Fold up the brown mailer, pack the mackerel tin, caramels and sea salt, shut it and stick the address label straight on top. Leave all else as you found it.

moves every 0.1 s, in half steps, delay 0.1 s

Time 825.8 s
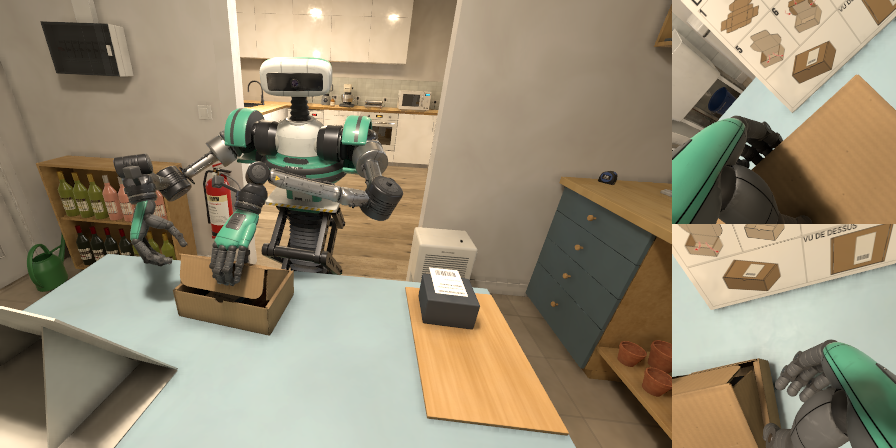C525 R401594415573569503446559440038t515521624i521573625m504574625r487575622l473577609e362582505 L445598402504599509536490593068t515494625i521411625m504412625r488412622l472410609e531568447

R430504517t500499500i500501500 L496528486521500492500
R435504514 L496526486516500494500t500498500m500501501r500504500l500504500
R460500509 L498516491t500493500i500505500m500502501r500506500l500506500
Lt501492500l500504500
hold
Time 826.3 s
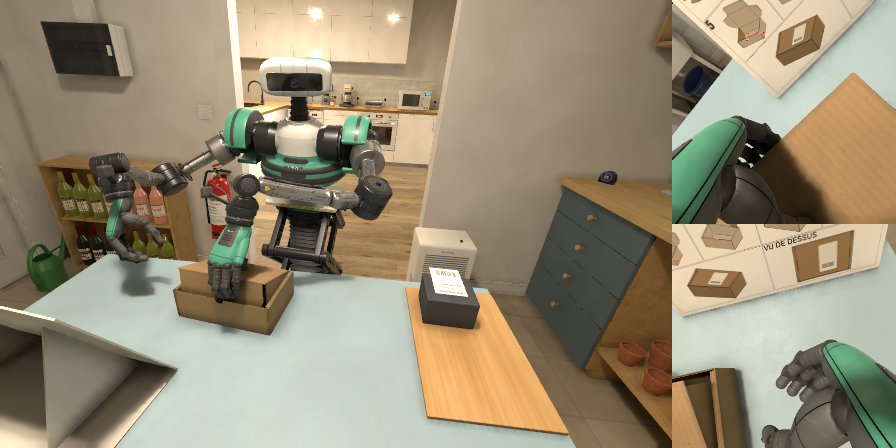C525 R388595418573569503447559440039t515520624i521574625m504574625r487575622l473577609e358581511 L444603400508597522536477591067t515495625i521412626m504413626r488417622l473416609e526567446

hold
Lt500493500
L500502500
R498500499
R499500498
Lt500495500i500502500
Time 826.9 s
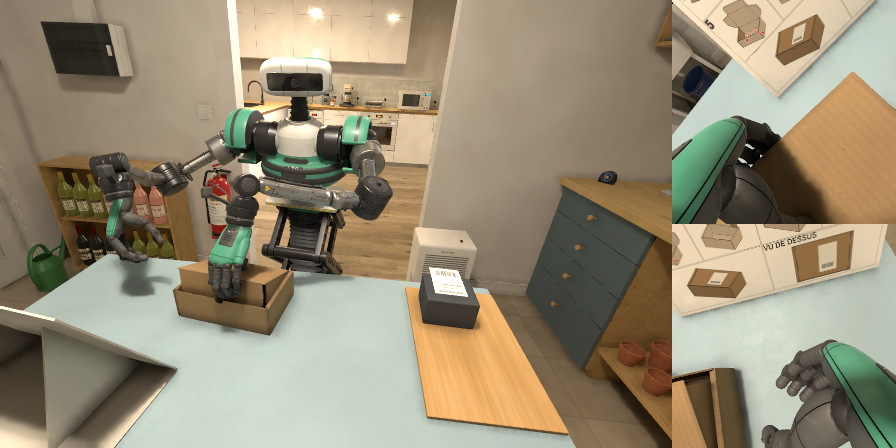C525 R388595418572569503446559440039t515520624i521574625m504574625r487575622l473577609e359581511 L444603400508597522536477591066t515494625i521413626m504414626r488417622l473415609e526567446

Lt500497500m500500499
Lt500498500i500501500m500499500
Lt500498500
L499498496491500503500t500499500i500501500
L495494490476502510500t500499500i500501500m500501500e525502501
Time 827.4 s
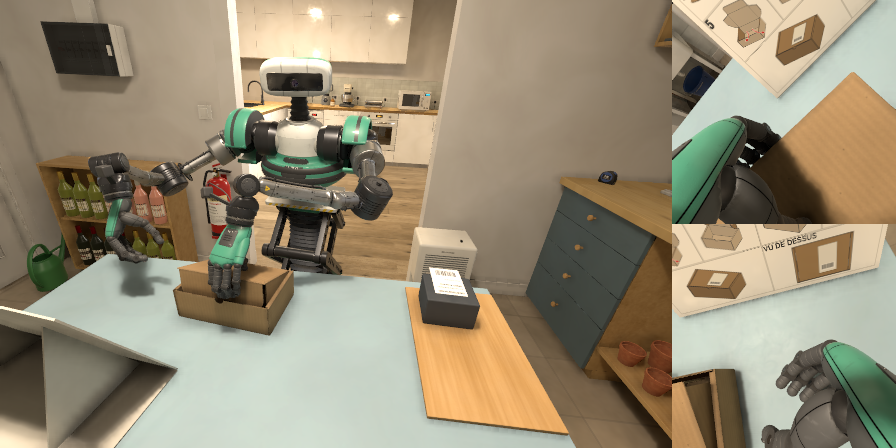C525 R388595418573569503446559440039t515520624i521574625m504574625r487575622l473577609e359581510 L444603400508597521536478591068t515496624i521412626m504413626r488417622l473415609e526567446

L493494488472502510500t500499500i500499500m500500499r500499500l500499500
L495498488479500508500t500498501i500498500m500499500r500498500l500498500
L497504491486500506500t500499500i500497500m500497500r500497500l500498500
L498504491486500506500t501499500i500497500m500496500r500496500l501499500
L498504491483500508500t501504501i500491500m500490500r500487500l501493498
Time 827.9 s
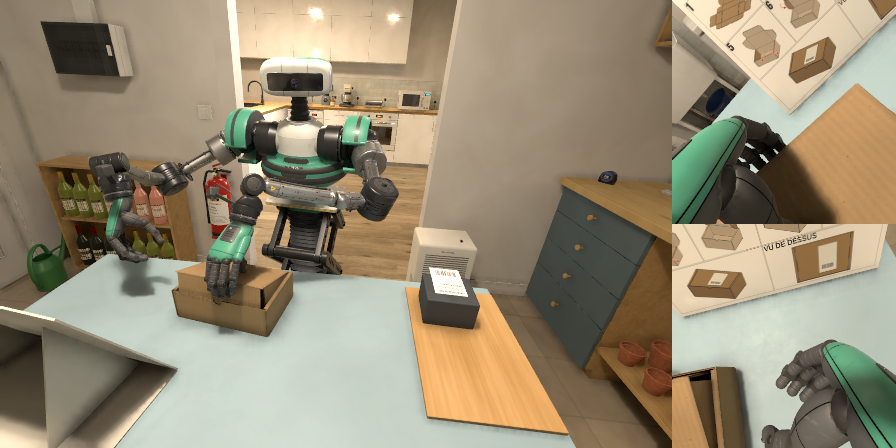C525 R388595418573569503446559440039t515520624i521574625m504574625r487575622l473577609e359581511 L443602397502600504537496593076t514501624i521410626m504411625r488415622l472413609e531569447

L498504491483500508500t501509500i500489500m500488500r500484500l500489496
L498504493484500506500t502508500i500492500
L499506496484500506500t502506499
L500506500483500508500t501504499
L499504502485500508500t501503499
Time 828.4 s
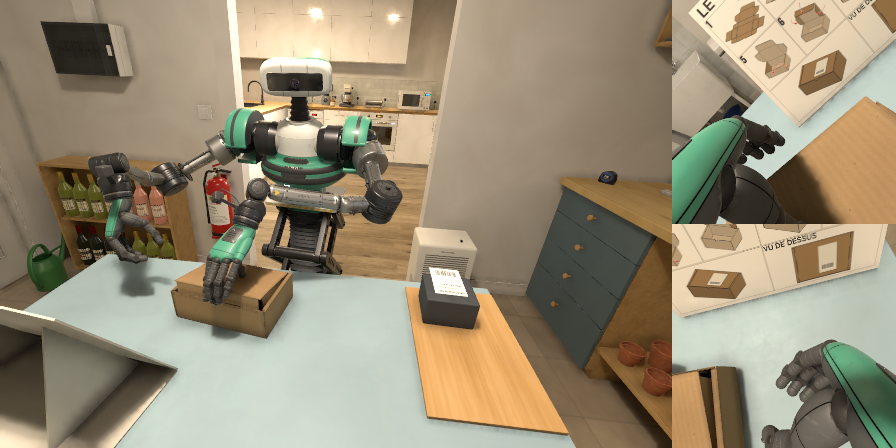C525 R388595418573569503446559440039t515520624i521574625m504574625r487575622l473577609e359581510 L442603395496599490537511592095t515509624i521398626m503399625r488399622l473402605e534571448

L501504502486500506500
L501506502484500506500
L501510502486500506500t501501500
L501514502
L499516502t501499500
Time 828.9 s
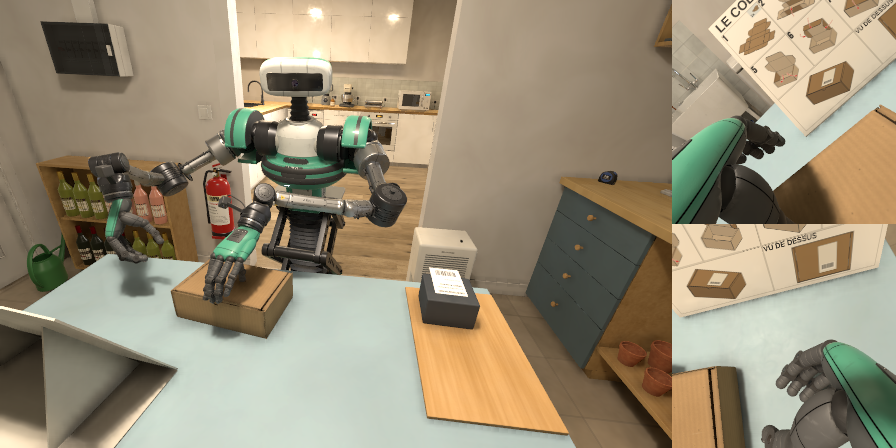C525 R388595418573569503446559440039t515520624i521574625m504574625r487575622l473577609e359581510 L442604395491597478536523590096t515510624i521399626m503399625r488399622l472402605e538574450

hold
L502500501
L505480497t503499501e507486496
L507456496t502499501
L507442498t500498501
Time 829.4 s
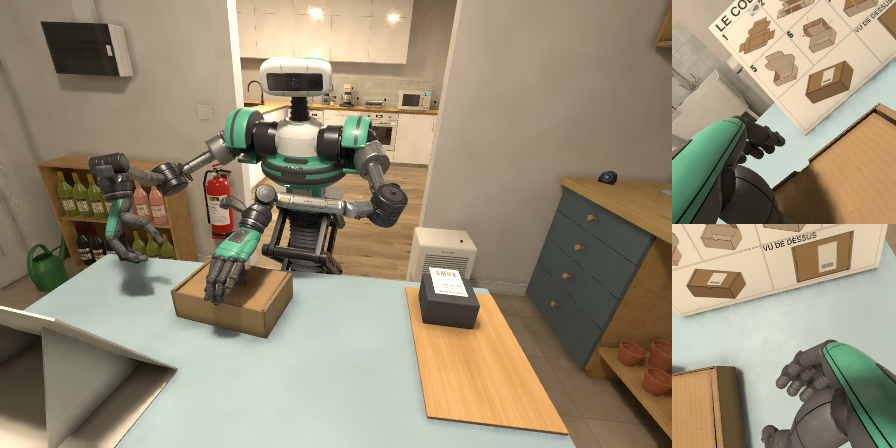C525 R388595418573569503446559440039t515520624i521574625m504574625r487575622l473577609e359581510 L443602394491597478536523590095t516509624i521399626m503399625r488399622l472402605e538572449

L508444500
L509444498t499499500
L507458498
L502480499
L500496500
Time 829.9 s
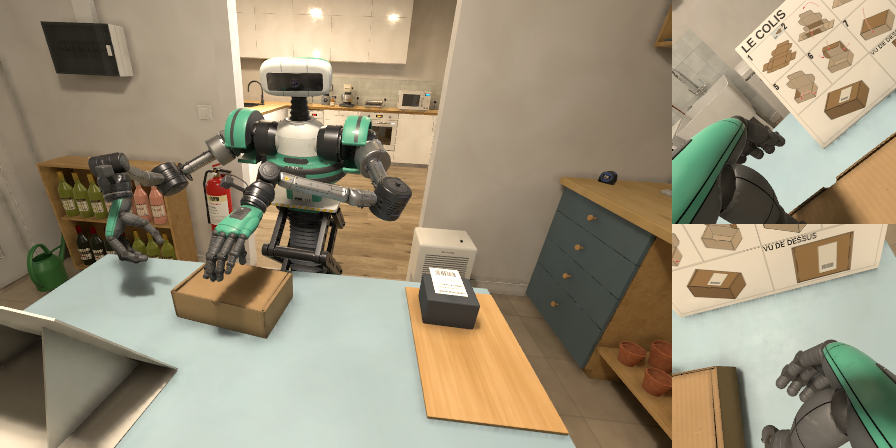C525 R388595418573569503446559440039t515520624i521574625m504574625r487575622l473577609e359580511 L444589394491597478536524590093t515507624i521399626m504399625r488399622l472402605e539568448

hold
hold
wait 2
Le490526505
Re495494503 L500498500e479554515
Le470568523
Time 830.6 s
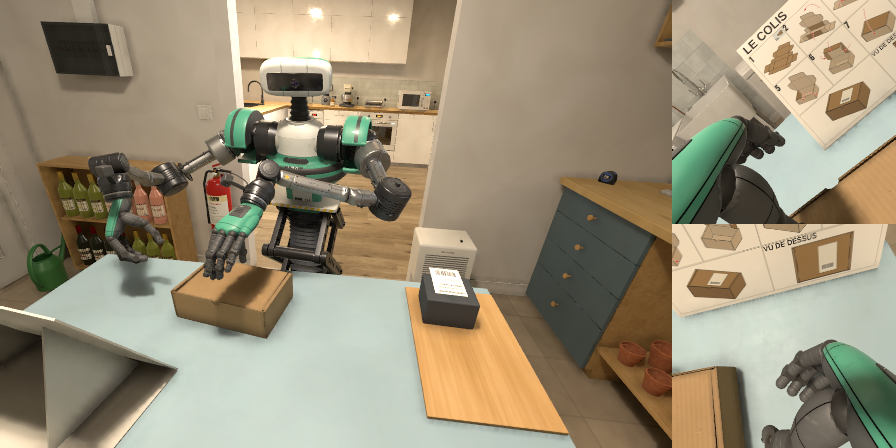C525 R388595418573569503446559440039t515520624i521574625m504574625r487575622l473577609e358580511 L444589394491597478536524590094t515507624i521399626m504399625r488399622l472402605e537573449

Le465566527
Le460566530
Le455562533
Le449558537
L500500500e460540528
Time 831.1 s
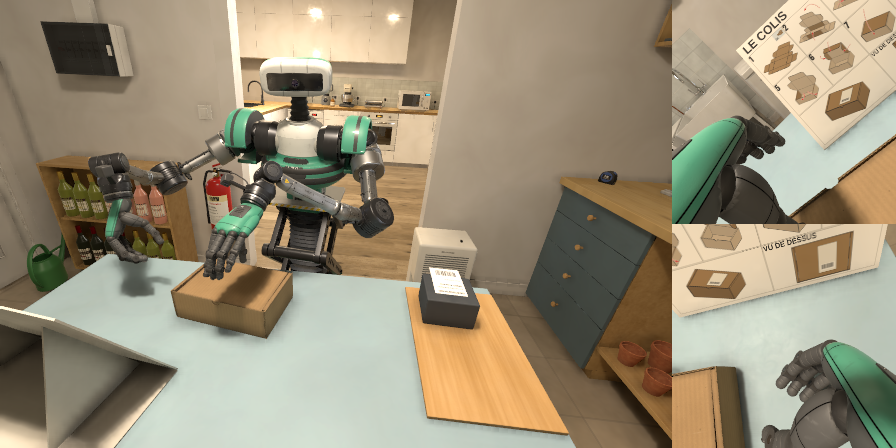C525 R388595418572569503446559440039t515520624i521574625m504574625r487575622l473577609e358580511 L444589394491597478536524590094t515507624i521399626m504399625r488399622l472402605e525590458

Le481516513
hold
hold
hold
Lm500501500
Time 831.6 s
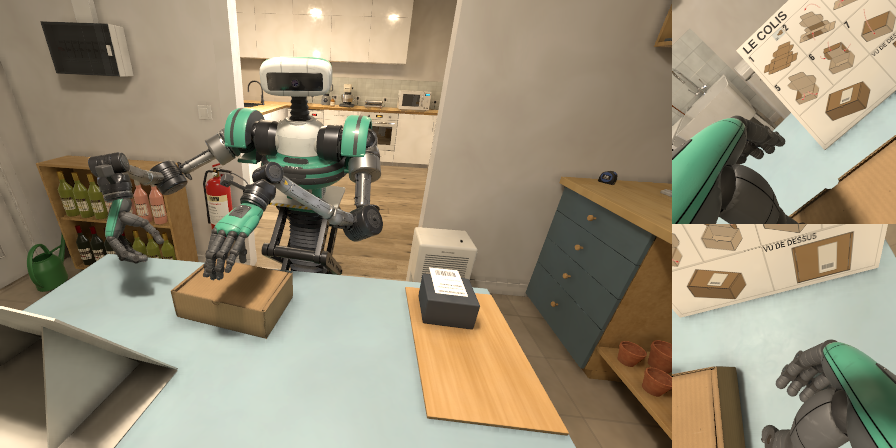C525 R388595418572569503446559440039t515520624i521574625m504574625r487575622l473577609e358580511 L444589394491597478536524590094t515507624i521399626m504399625r488399622l472402605e523592460

Lt500501500i499499500m500512500r500506500l500500501
Lt500503499i497497499m501538487r500530496l501513504
Lt500504499i495496498m502552464r501553475l505545497
Lt500504499m502539456r502550452l507558472
Lm502518468r502528452l504540454
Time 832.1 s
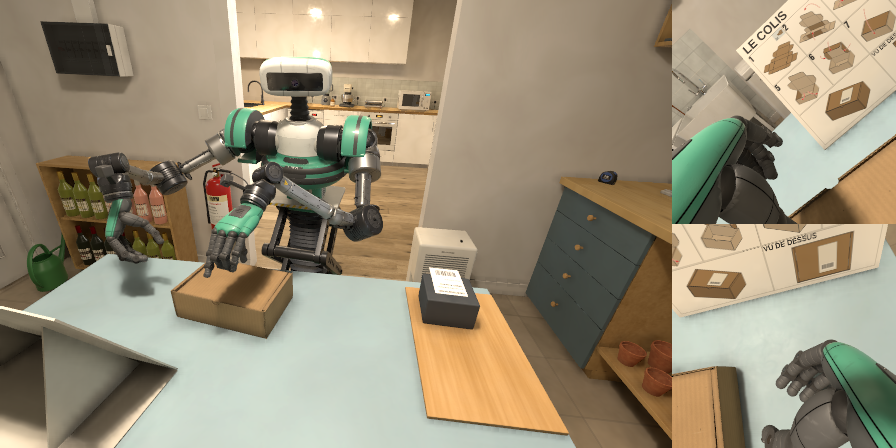C525 R388595418573569503446559440039t515520624i521574625m504574625r487575622l473577609e358580511 L444589394491597478536524590072t515511623i516397625m505452592r489453595l477448600e523592460

Li499497499r501508475l502514463
Lm500502493r501501494
Lr500500498
R499498502496496501500t500505500i500496500m500495500r500494500l500495500 L518498503495504503500t500495501i500506501m500500497r500499496l500499496
R500496506488484507500 L556494508487514509500t500490501i500511501l500499496
